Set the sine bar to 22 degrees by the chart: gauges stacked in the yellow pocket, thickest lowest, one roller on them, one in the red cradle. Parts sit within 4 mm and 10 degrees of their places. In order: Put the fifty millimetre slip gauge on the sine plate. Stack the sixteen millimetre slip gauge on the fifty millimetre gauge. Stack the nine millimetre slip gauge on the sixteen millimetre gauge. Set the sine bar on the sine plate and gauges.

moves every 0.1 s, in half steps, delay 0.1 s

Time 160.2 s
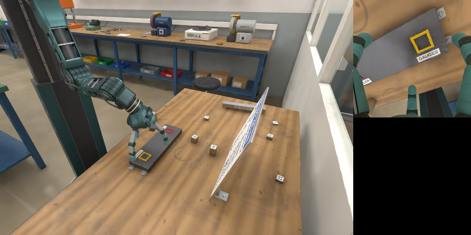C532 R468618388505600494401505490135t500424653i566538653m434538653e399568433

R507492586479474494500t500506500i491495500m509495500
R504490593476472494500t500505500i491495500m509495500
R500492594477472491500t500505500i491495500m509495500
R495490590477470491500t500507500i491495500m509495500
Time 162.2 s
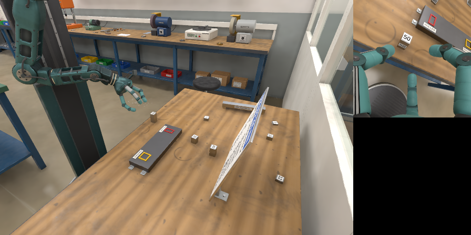C532 R452610453567565464452500412065t500459652i535520652m465520652e341565444

hold
hold
R507508496
R518516493
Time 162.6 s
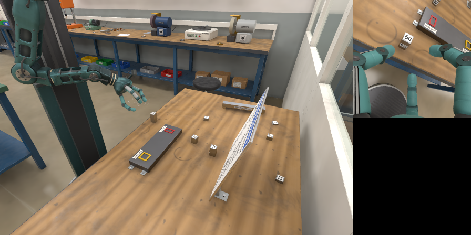C532 R452610453568564464453500412065t500459652i535520652m465520652e341565443

R530528486
R539536481
R539538481
R536534483
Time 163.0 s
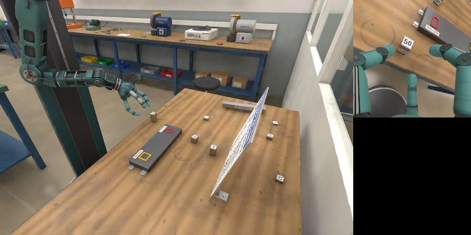C532 R459617449568564464453500412065t500459652i535520652m465520652e347568450

R531530484
R528526484
R521520488
R516516492501502502500
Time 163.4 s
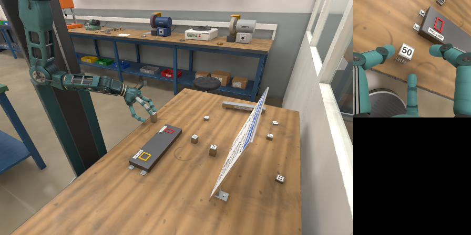C532 R465622446568564464453500412065t500459652i535520652m465520652e353570452

hold
R503504497
hold
hold
